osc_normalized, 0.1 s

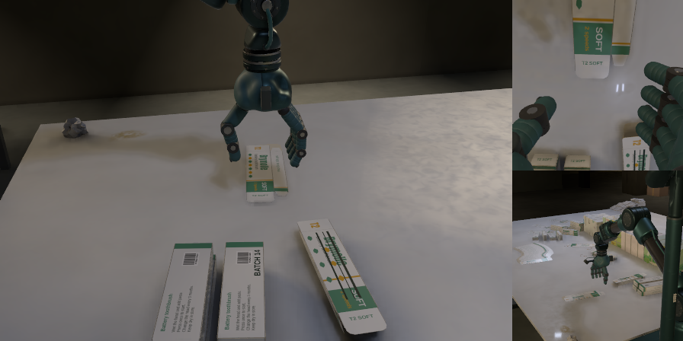R 699 1 97, 1 0 -100, 99 -10 1, 80, tips 0 -50 145, 35 48 146, 12 48 146, -12 48 146, -35 48 146. Camera 554 -780 469, 15 88 -46, 98 -17 -2

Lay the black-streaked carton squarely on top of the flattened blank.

[0.034, -0.138, 0.000, -0.001, -0.015, 0.016, -0.28, 0.000, 0.000, 0.000, 0.000, 0.000, 0.000, 0.000, 0.000, 0.000, 0.000, 0.000, 0.000, 0.000, 0.000, 0.000]
